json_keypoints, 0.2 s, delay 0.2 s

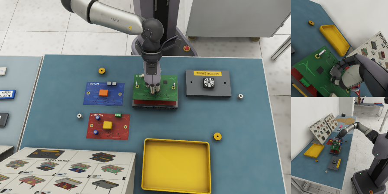R 448 -324 102, 0 0 -100, 86 -51 0, 21, tips 13 24 104, 20 57 105, 5 57 105, -8 34 50. Base. Camera 717 -472 775, -34 13 -93, 47 88 -5
{"arm": {"points": [448.7, -323.7, 221.7, 431.0, -313.1, 101.7, 465.8, -334.0, 101.6], "thumb": [12.6, 23.5, 104.0], "index": [19.9, 56.8, 105.1], "middle": [5.0, 56.7, 105.3], "ring": [-8.1, 33.5, 49.7]}, "base": [0.0, 0.0, 0.000]}

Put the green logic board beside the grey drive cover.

{"arm": {"points": [458.5, -313.8, 282.5, 447.0, -307.0, 162.6, 469.1, -320.3, 162.5], "thumb": [14.6, 43.2, 97.1], "index": [18.8, 47.7, 102.5], "middle": [4.9, 46.2, 101.3], "ring": [-8.1, 34.5, 47.7]}}
